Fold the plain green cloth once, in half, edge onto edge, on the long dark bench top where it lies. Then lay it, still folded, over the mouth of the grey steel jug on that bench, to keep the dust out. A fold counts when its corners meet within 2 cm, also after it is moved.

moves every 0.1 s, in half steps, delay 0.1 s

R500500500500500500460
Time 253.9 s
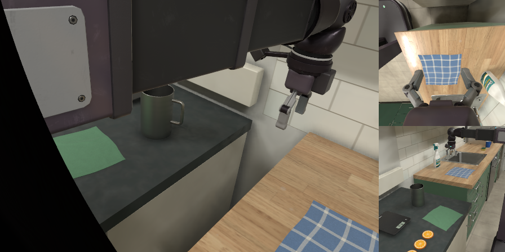C532 R552564366500600500566500575070e533515348

R477500515500510500460
R441500539500524500460
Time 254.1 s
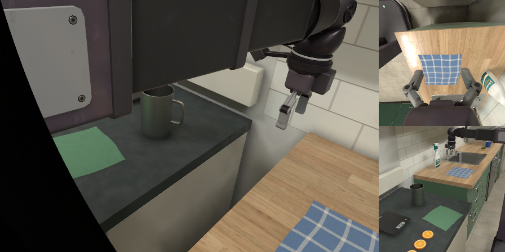C532 R551564366500600500566500575068e533515348

R418500554500532500464
R415500557500534500500
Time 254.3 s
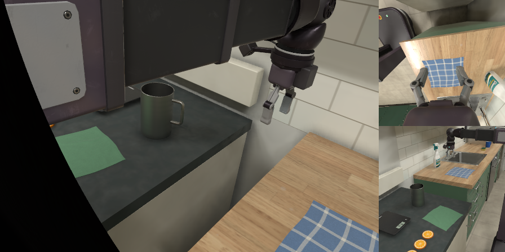C532 R543564371500600500574500567048e528515352

R417500555500536500500
R417500555500536500500
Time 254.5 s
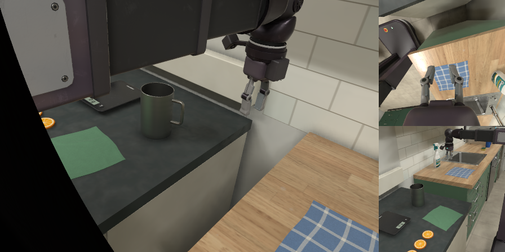C532 R534564377500600500582500557029e520515357

R415500557500536500500
R414500558502536501500
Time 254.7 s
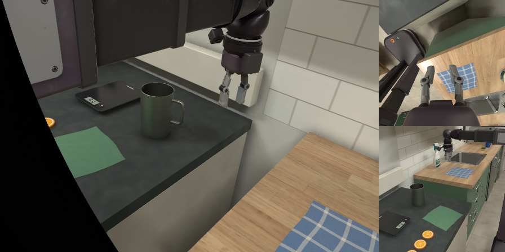C532 R524564383500600500589500545029e511515362

R415500557502534501500
R418500554500534500500
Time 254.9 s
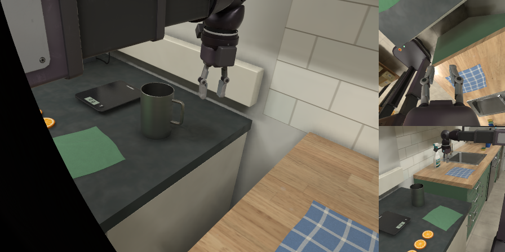C532 R517564388500600500594500535029e503515367

R417500555500536500500
R415500557502536501500
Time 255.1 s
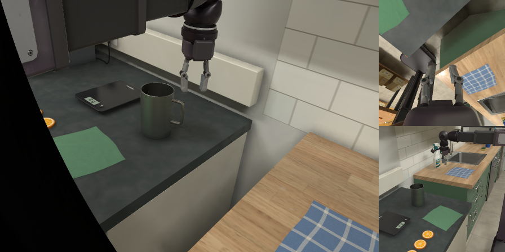C532 R506564396501600500598500519029e495515372

R415500557502536501500
R414500555500536500500
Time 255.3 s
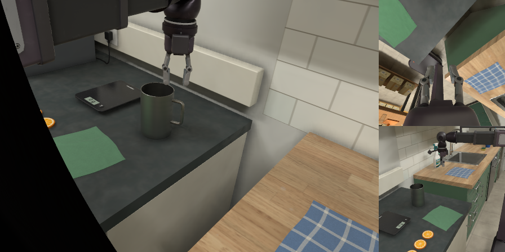C532 R496564402500600500600500506029e487515378

R414500555500534500500
R415500557502534501500
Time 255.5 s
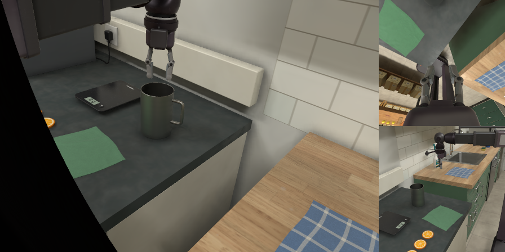C532 R486564408501600500600499492029e479515383

R418500556502536501500
R418500554500536500500
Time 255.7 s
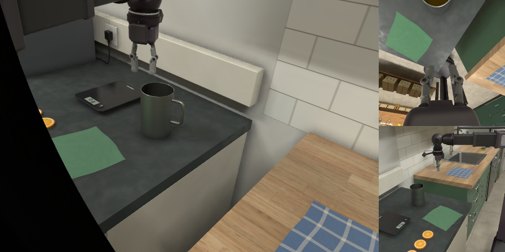C532 R477564414500600500598500479029e471515389

R418500554500536500500
R417500555502536501500
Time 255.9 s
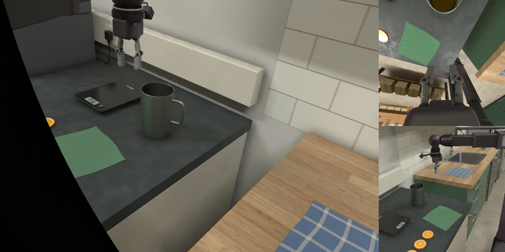C532 R468564420501600500594499465029e463515395

R415500557502534501500
R415500557502534501500
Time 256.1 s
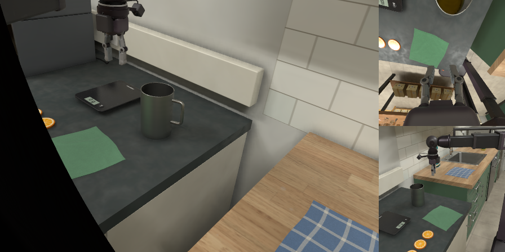C532 R458564426501600500588500453029e456515400

R415500557500536500500
R417500555499536502500
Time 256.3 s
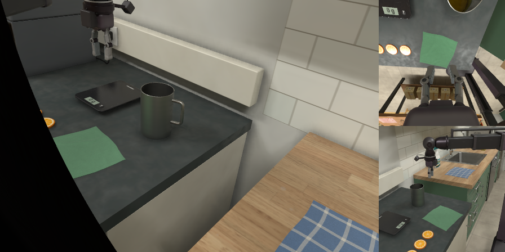C532 R449564432501600500581500442029e448515406

R417500555500534503500
R417500555502534501500
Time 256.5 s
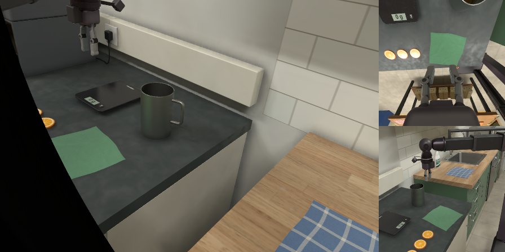C532 R440564439500600499573499431029e440515412

R439500540500526500500
R473500516500512500500
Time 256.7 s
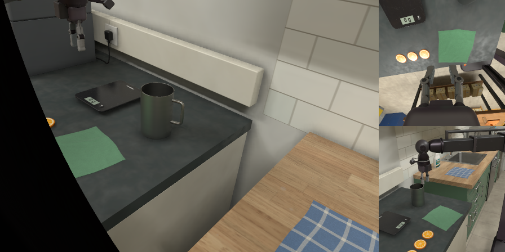C532 R431564444500600500564500423029e432515418

hold
hold
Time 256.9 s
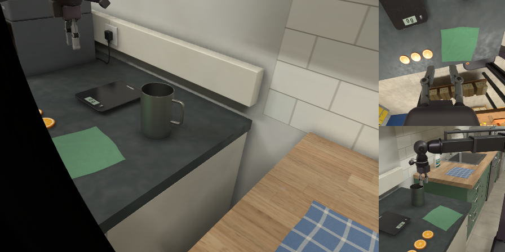C532 R429564445500600500561499421029e429515421

hold
R502502501
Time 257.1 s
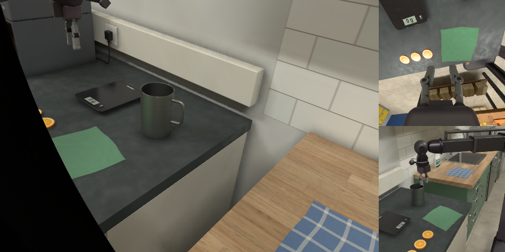C532 R429564445500600500561500421029e429515420

R502510501e501510498
R500520500e500520500
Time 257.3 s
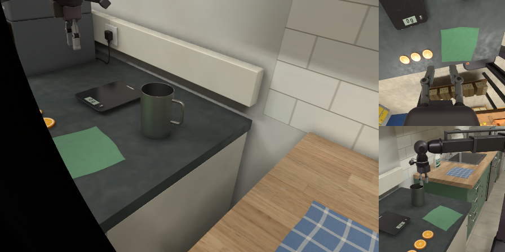C532 R429564445500600500561500421029e429515420

R498530499e500530500
R500538500e500538500
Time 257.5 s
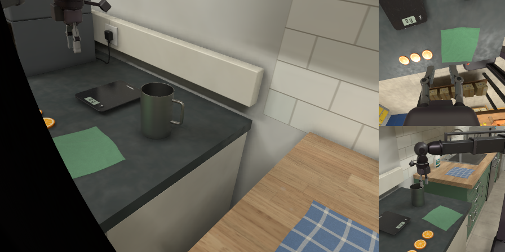C532 R429567445500600500561500421029e429517421

R500546500e500542500
R500552500e500544500
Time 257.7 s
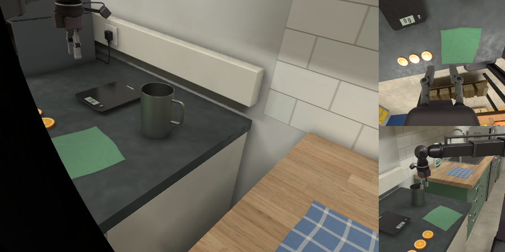C532 R429571445500600500561500421029e429521420

R500558500e500544500
R500554500e500542500
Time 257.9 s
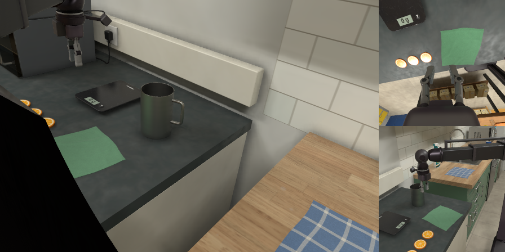C532 R429576445500600500561500421029e429526420

R500556500e500542500
R499556502e500542500
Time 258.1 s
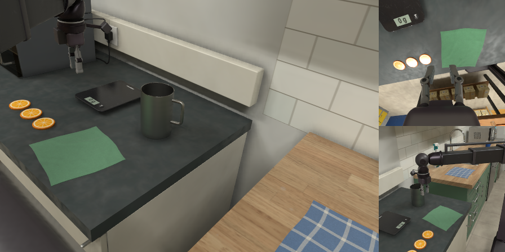C532 R429581445500600500561500421029e429531420

R499554502e500542500
R500558500e500542500
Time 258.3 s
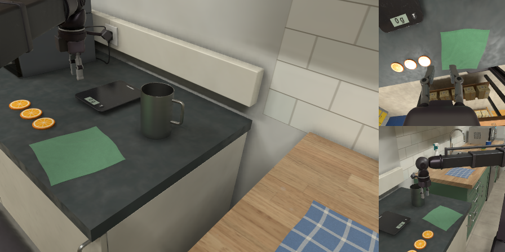C532 R429586445500600500561500421029e429536420

R500558500e501542498
R500556500e501542498
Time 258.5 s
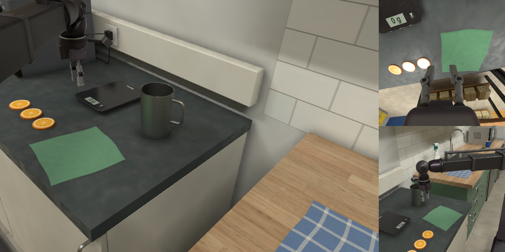C532 R429591445500600500561500421029e429541420

R500556500e500542500
R500556500e501542498
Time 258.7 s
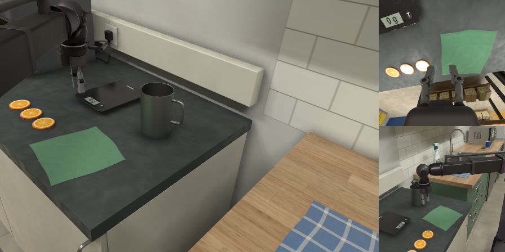C532 R429596445500600500561500421029e429546421

R500554500e500542500
R500556500e500542500
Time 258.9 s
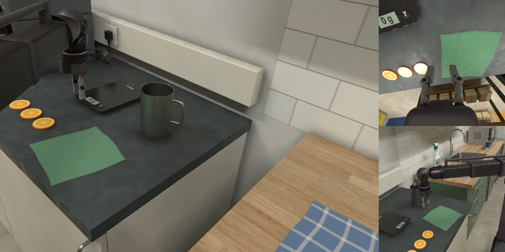C532 R429601445500600500561500421029e429551421

R500556500e500542500
R500556500e500542500
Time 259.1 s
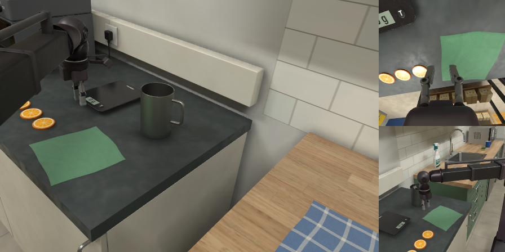C532 R429606445500600500561500421029e429556420

R500556500e500542500
R500556500e500542500
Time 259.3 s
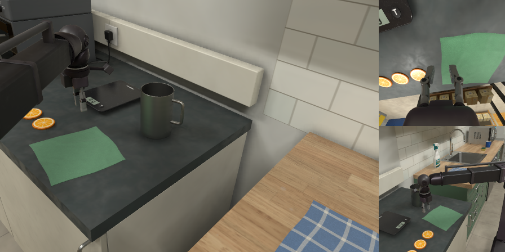C532 R429611445500600500561500421029e429561420

R500556500e500542500
R500552500e500542500
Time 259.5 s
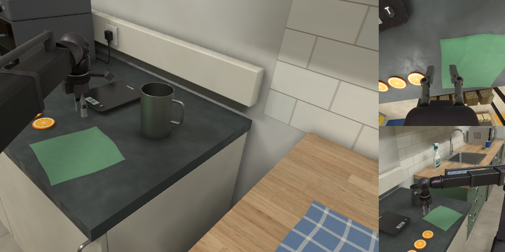C532 R429616445500600500561500421029e429566420

R500546500e500542500
R500534500e500534500
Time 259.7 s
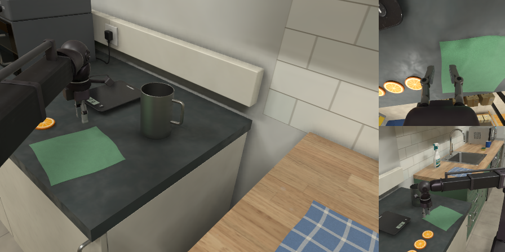C532 R429621445500600500561500421029e429571420

R500518500e500518500
hold
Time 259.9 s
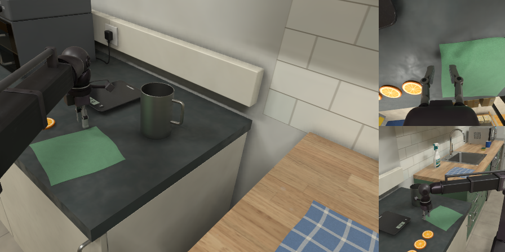C532 R429625445500600500561500421029e429575420

hold
R499500502
hold
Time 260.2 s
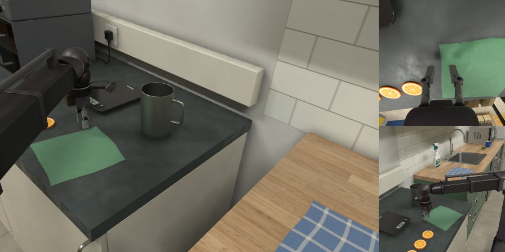C532 R429625445500600500561500421029e429576420

hold
R494500492
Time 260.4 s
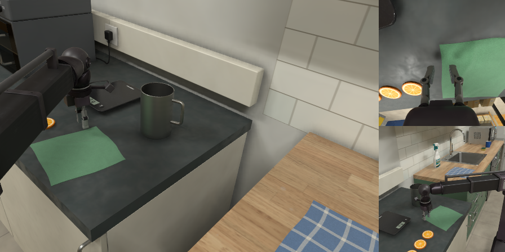C532 R429625445500600500561500421029e429576421

R489500488500502500500
R492500491
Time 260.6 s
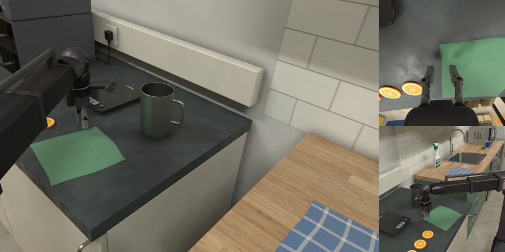C532 R429625445500600500561500421029e428576420

hold
R500500500
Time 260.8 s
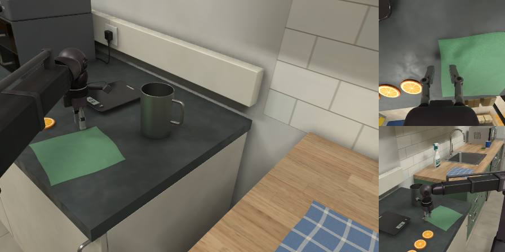C532 R428625444500600500561500421029e428576419

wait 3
R500502500
R500504500
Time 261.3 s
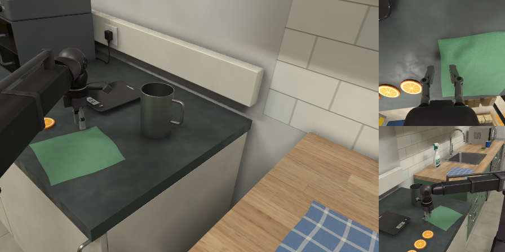C532 R428625444500600500561500421029e428576419

R500506500
R500506500
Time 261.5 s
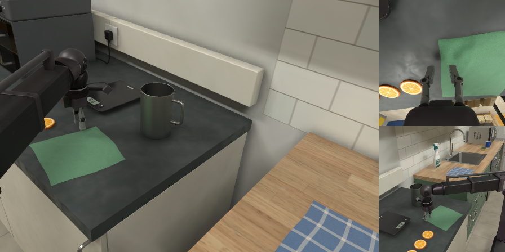C532 R428625444500600500561500421029e428577419

R500508500
R500508500
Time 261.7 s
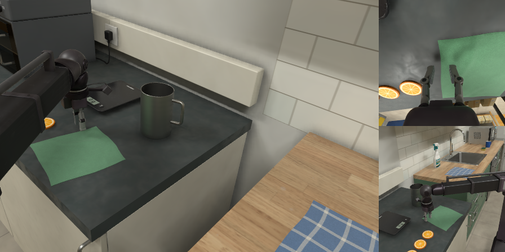C532 R428626444500600500561500421029e428577419

R500508500
R500508500
